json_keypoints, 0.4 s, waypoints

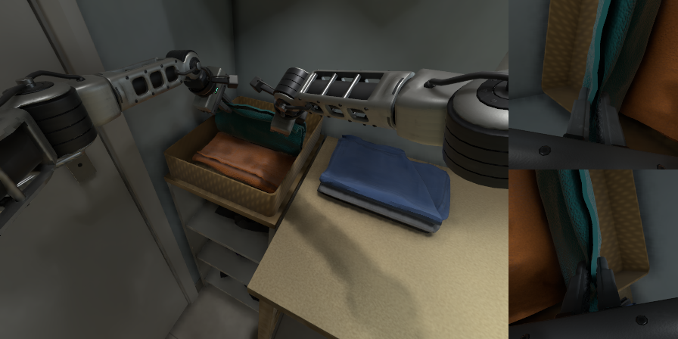R 686 54 144, 69 11 -72, 72 -21 66, 9. L 738 227 144, 62 -25 -75, -72 21 -66, 9. Base. Head 12 42. Camera 122 17 471, 73 15 -67, 21 -98 0
{"right": {"points": [603.7, 40.8, 230.4, 675.9, 56.8, 134.8, 696.9, 50.7, 154.1]}, "left": {"points": [664.3, 257.1, 233.4, 728.1, 230.0, 134.3, 748.7, 224.1, 153.3]}, "base": [0.0, 0.0, 0.000], "head": [0.209, 0.732]}

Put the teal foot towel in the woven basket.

{"right": {"points": [576.5, 50.0, 197.0, 623.0, 73.0, 88.1, 645.1, 66.5, 99.2]}, "left": {"points": [638.6, 265.5, 200.3, 675.6, 246.3, 87.1, 697.4, 239.9, 98.1]}, "head": [0.207, 0.734]}
